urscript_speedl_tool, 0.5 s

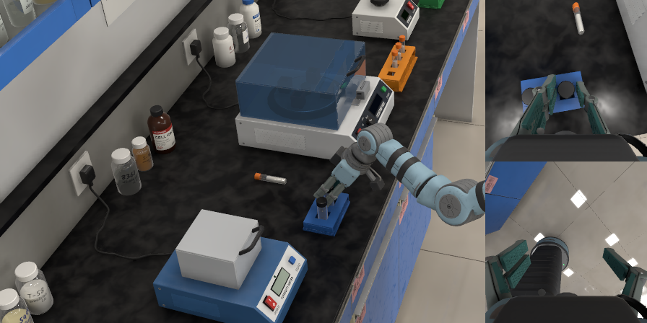R 721 1190 1755, 0 100 0, 93 0 37, 120. L 55 1270 1491, -46 84 29, 54 0 84, 35. Camera 1329, -7 61 79, 99 12 0

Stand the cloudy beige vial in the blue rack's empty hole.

speedl(in_tool([0.000, 0.000, 0.000, 0.00, 0.00, 0.00]), a=5) # right
rq_move(0) # right
speedl(in_tool([0.005, -0.001, -0.035, 0.00, 0.00, 0.00]), a=5) # left
rq_move(181) # left
